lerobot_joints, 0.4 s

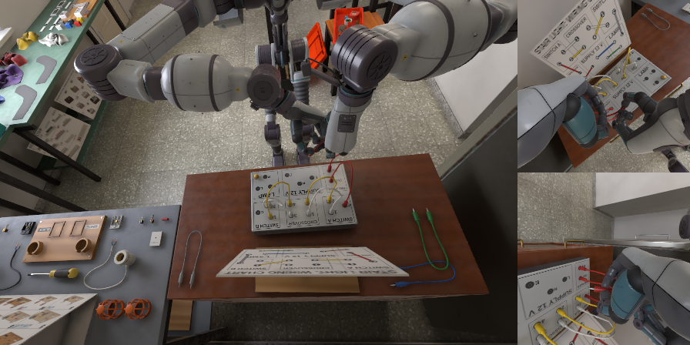R joints 117 41 -97 124 69 -42 -46, 636 61 190, 72 17 -67, -44 86 -26, 0, tips 24 42 133, 28 67 135, 9 54 89. L joints 114 42 -77 108 87 -98 55, 639 102 258, -49 9 -87, -86 15 49, 0, tips 24 -48 134, 29 -65 136, 9 -56 79. Torso joints 462. Base. Camera 1030 -27 799, -49 -12 -86, 3 99 -16
{"right_j1.pos": 117.2, "right_j2.pos": 40.8, "right_j3.pos": -96.6, "right_j4.pos": 124.0, "right_j5.pos": 68.6, "right_j6.pos": -42.1, "right_j7.pos": -45.8, "right_grip.pos": 0, "right_thumb_x.pos": 23.5, "right_thumb_y.pos": 41.6, "right_thumb_z.pos": 132.8, "right_index_x.pos": 28.0, "right_index_y.pos": 66.7, "right_index_z.pos": 135.0, "right_middle_x.pos": 8.8, "right_middle_y.pos": 53.8, "right_middle_z.pos": 89.0, "left_j1.pos": 114.0, "left_j2.pos": 41.7, "left_j3.pos": -77.3, "left_j4.pos": 108.0, "left_j5.pos": 86.9, "left_j6.pos": -97.5, "left_j7.pos": 55.3, "left_grip.pos": 0, "left_thumb_x.pos": 23.8, "left_thumb_y.pos": -47.9, "left_thumb_z.pos": 133.9, "left_index_x.pos": 28.9, "left_index_y.pos": -64.7, "left_index_z.pos": 135.9, "left_middle_x.pos": 9.0, "left_middle_y.pos": -55.9, "left_middle_z.pos": 78.8, "t1.pos": 462.0, "forward.pos": 0.0, "left.pos": 0.0, "turn_left.pos": 0.0}

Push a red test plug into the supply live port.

{"right_j1.pos": 117.2, "right_j2.pos": 40.8, "right_j3.pos": -96.6, "right_j4.pos": 123.9, "right_j5.pos": 68.6, "right_j6.pos": -42.1, "right_j7.pos": -45.8, "right_grip.pos": 0, "right_thumb_x.pos": 26.2, "right_thumb_y.pos": 58.1, "right_thumb_z.pos": 125.3, "right_index_x.pos": 30.5, "right_index_y.pos": 52.1, "right_index_z.pos": 126.2, "right_middle_x.pos": 8.8, "right_middle_y.pos": 54.1, "right_middle_z.pos": 83.8, "left_j1.pos": 114.0, "left_j2.pos": 41.7, "left_j3.pos": -77.3, "left_j4.pos": 108.0, "left_j5.pos": 86.9, "left_j6.pos": -97.5, "left_j7.pos": 55.3, "left_grip.pos": 0, "left_thumb_x.pos": 25.2, "left_thumb_y.pos": -57.9, "left_thumb_z.pos": 128.8, "left_index_x.pos": 29.8, "left_index_y.pos": -56.6, "left_index_z.pos": 130.7, "left_middle_x.pos": 9.0, "left_middle_y.pos": -55.9, "left_middle_z.pos": 78.9, "t1.pos": 462.0, "forward.pos": 0.0, "left.pos": 0.0, "turn_left.pos": 0.0}
